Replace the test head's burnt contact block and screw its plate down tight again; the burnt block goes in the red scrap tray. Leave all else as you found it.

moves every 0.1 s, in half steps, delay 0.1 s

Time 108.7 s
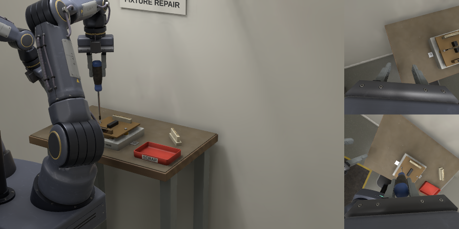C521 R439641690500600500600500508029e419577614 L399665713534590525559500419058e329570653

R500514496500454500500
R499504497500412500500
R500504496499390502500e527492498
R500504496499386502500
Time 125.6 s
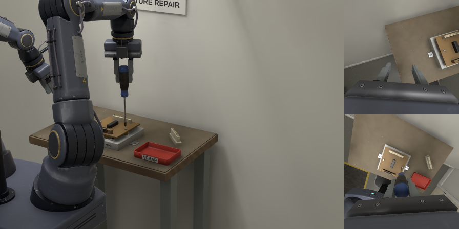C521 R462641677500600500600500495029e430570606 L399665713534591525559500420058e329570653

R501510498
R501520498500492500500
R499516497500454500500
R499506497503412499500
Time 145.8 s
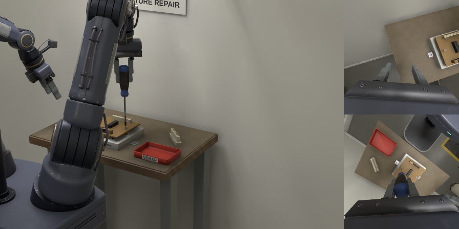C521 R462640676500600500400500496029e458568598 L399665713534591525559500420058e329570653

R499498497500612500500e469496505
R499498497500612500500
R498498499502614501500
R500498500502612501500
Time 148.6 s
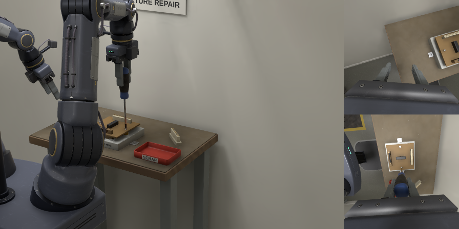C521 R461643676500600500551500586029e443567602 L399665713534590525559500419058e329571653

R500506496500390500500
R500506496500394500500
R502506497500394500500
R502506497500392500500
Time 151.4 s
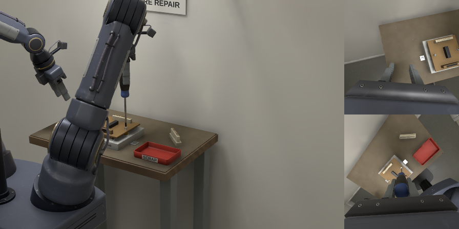C521 R462641676500600500529500404029e469571599 L410664705531591528566500425042e333570655

R526462483504500498500 L585496437499480502500
R554464472507500492500 L585496437499480502500
R579478459511500490500 L585494437497480501500
R591494450511500490500 L584494438497480501500e576510529
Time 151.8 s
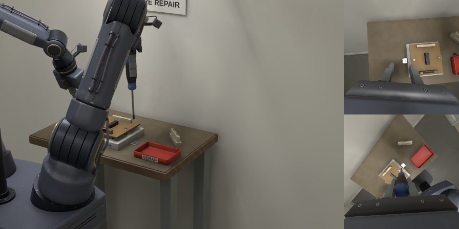C521 R470633672503600503529502404029e470570594 L428663691525592530576501435042e344570660

R599500448509500489500 L581496439497482501500e581512525
R598500449510500487500 L574496444497484501500e575512515
R597500448510500487500 L554496458498488499500e559510507
R598500447512500488500 L531498472500492500500
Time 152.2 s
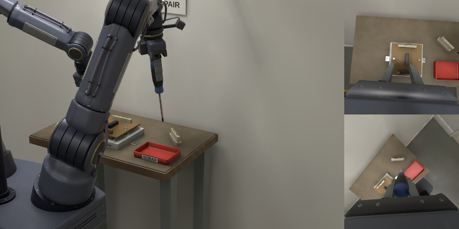C521 R491634662512599511529507405029e472567580 L444663679520593532584500445042e361572664

R598498449512500488500 L513498487500496500500
R593498451510500487500
R593500451510502487500
R585500456510502487500
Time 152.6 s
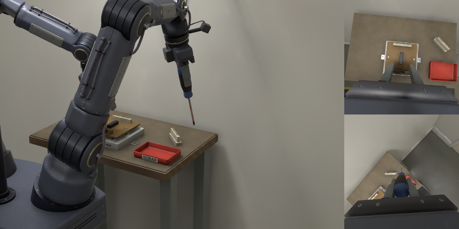C521 R512634651520596519530512405029e472566568 L447662677519593532585501448042e366573665

R560498466508500491500
R537498478
R516496489
R504498498501500498500
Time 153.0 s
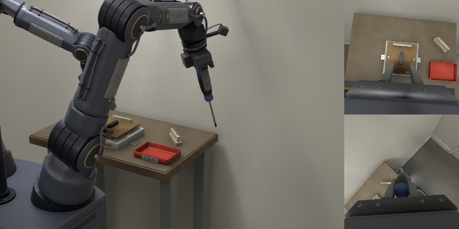C521 R524634644525594523531515406029e471566563 L447662677519593532585500448042e366573665

hold
hold
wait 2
R496498500
R495496501 L496498502
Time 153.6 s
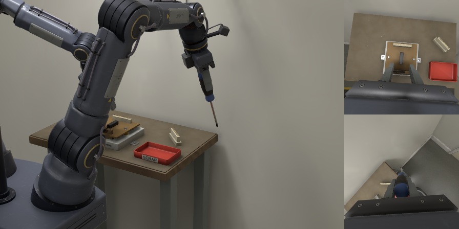C521 R524634644525594523531515406029e471566563 L447662677519593532585500448042e366573665

R495496501
hold
hold
L500508500
L502520504
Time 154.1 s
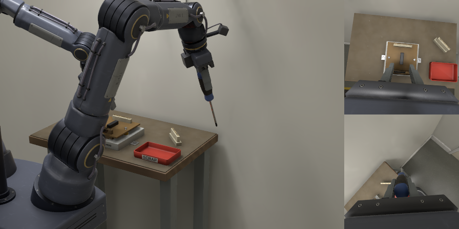C521 R524634644525594523531515406029e471566563 L447662677519593532585500448042e366573665

L505538510
L509552517
L509558520
L510556518
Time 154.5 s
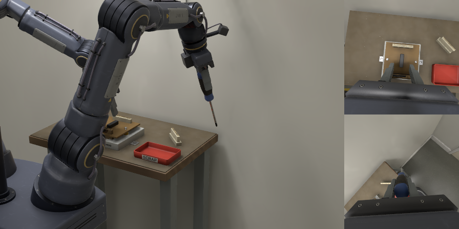C521 R524634644525594523531515406029e471566563 L449670680519593532585500448042e370576667

L507540511
L503526507
R497498498 L500512504
hold
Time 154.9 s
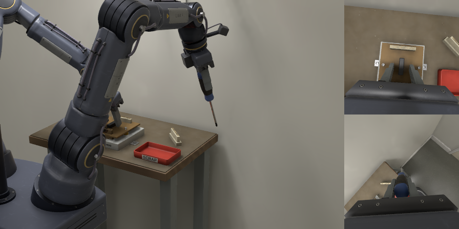C521 R524634644525594523531515406029e471566563 L451680683519593532585500448042e376579670

L498498499
L498498499500500500460
L498498499500500500460
L498498499500500500460
L497498498500500500464
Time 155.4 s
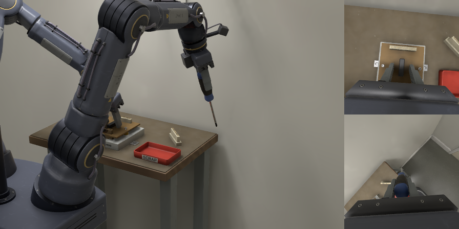C521 R524634644525594523531515406029e471566563 L451680683519593532585501448037e376580671

hold
hold
L498498499
L498492499
L498486499
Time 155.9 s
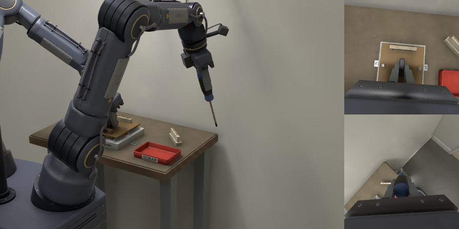C521 R524634644525594523531515406029e471566563 L451680683519593532585501448013e376580671

L498484499
L498486499
L498490499
hold
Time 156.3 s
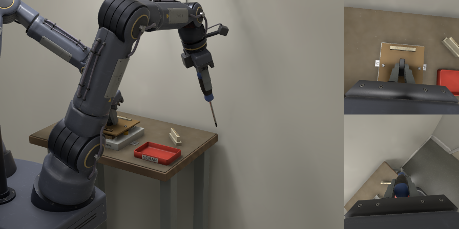C521 R524634644525594523531515406029e471566563 L451678683519593532585501448013e375579670

hold
hold
L498486499
L499472502
L507462516497500501500
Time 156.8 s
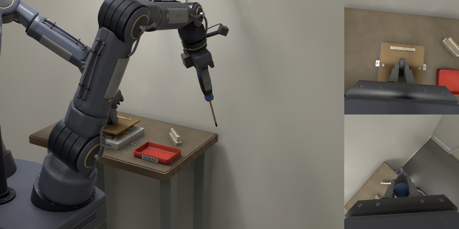C521 R524634644525594523531515406029e471566563 L451676683519593532585501448013e374578670

L519462535493500503500
L533480557490500505500e516534535
L542500574488500509500e534552548
L546512582486500508500
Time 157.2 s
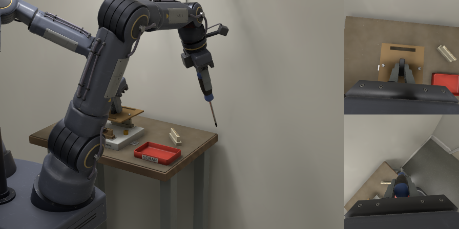C521 R524634644525594523531515406029e471566563 L455670690517595528585500448013e374581673

L547514577487500506500
L541524571489500507500
L536538564491500506500
L521552538495500504500
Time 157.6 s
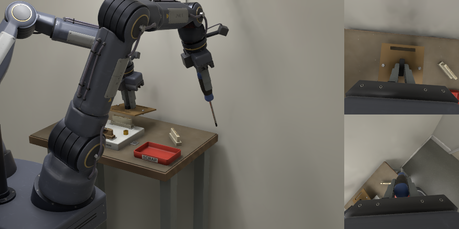C521 R524634644525594523531515406029e471566563 L465674707510598517585500448013e385594682

L506556513
L499542502
L498524499501500498529
L498510499
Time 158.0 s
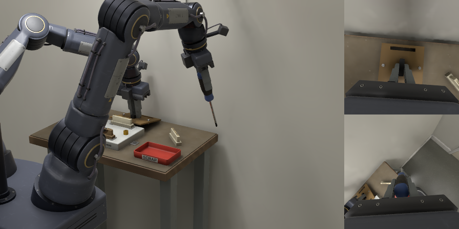C521 R524634644525594523531515406029e471566563 L468685712508598515585501448013e391602684

hold
hold
hold
hold
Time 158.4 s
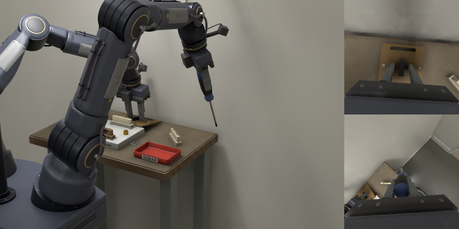C521 R524634644525594523531515406029e471566563 L468686712509598515585501448042e391603685

hold
hold
L496484495
L494466491
L484444476501500498500e475468492
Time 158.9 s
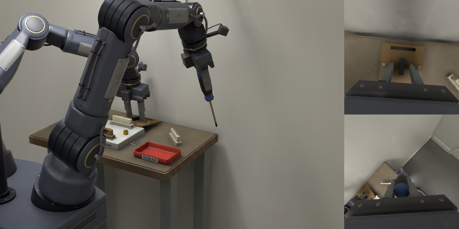C521 R524634644525594523531515406029e471566563 L468684711509598515585501448042e391602685

L474434458505500496540e461450483
L459444436509500494540e449434472
L449466418511500493540e447432464
L444476410511500493540e448434459
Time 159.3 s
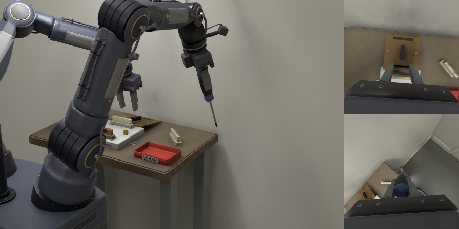C521 R524634644525594523531515406029e471566563 L462673701512597520585500448042e382592681

L444478408511500493540e452440452
L444478408511500493538e454444449
L442476407511500493500e454448444
L447478414511500493500e459456447
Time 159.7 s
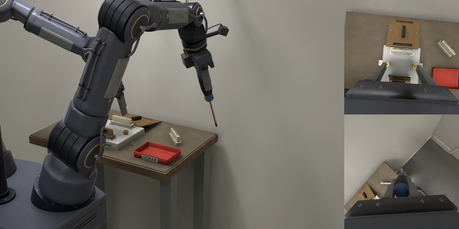C521 R524634644525594523531515406029e471566563 L450668681518594529585500448091e371578670

L449480418511500493500e463464449
L462484440508500495500
L476490462504500498500
L488496481
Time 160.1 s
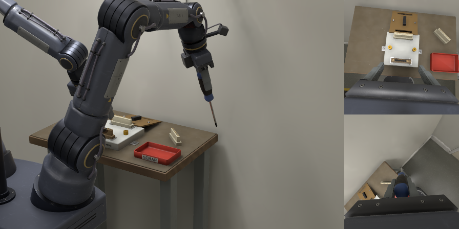C521 R524634644525594523531515406029e471566563 L441664667522591536585500448096e363570660

hold
L498498499500500500500
hold
L498500499
L499508502
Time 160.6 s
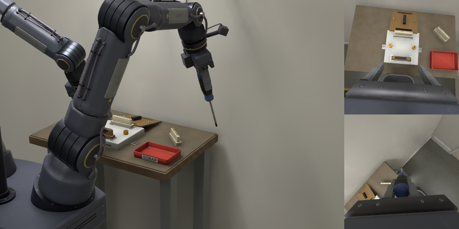C521 R524634644525594523531515406029e471566563 L440664665522591536585500448096e362569658

L503518507
L508534514
L511548521
L512556523
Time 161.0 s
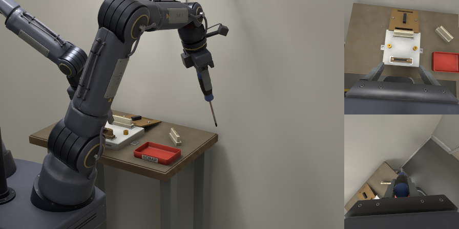C521 R524634644525594523531515406029e471566563 L441668667522591536585500448096e365570660

L511554521
L507542516
L505526510
hold
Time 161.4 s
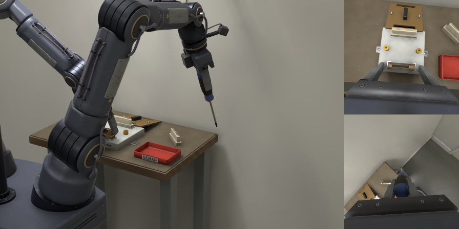C521 R524634644525594523531515406029e471566563 L444680672522591536585500448096e373574664

L500502500
hold
L498498499500500500460
L498498499500500500460
L498498499500500500460
hold
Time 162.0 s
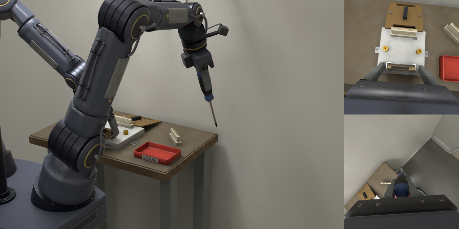C521 R524634644525594523531515406029e471566563 L444681672522591536585500448095e374575665

L496500500500500500460
L498500499500500500490
L498500499500500500490
L498500499500500500490
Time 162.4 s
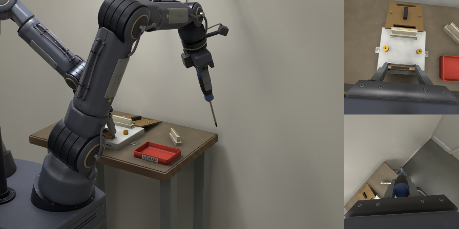C521 R524634644525594523531515406029e471566563 L444681672522591536585500448073e374575665

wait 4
L498484499
L499466497
L512444491
L529434483500502500500
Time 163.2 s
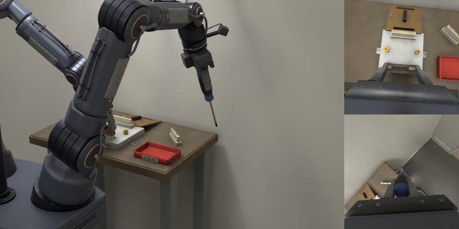C521 R524634644525594523531515406029e471566563 L444676672522591536585500448073e372574664

L560452466500506500500e525506497
L583482452501510498500e564520502
L597500444501510498500
L600500443501510498500
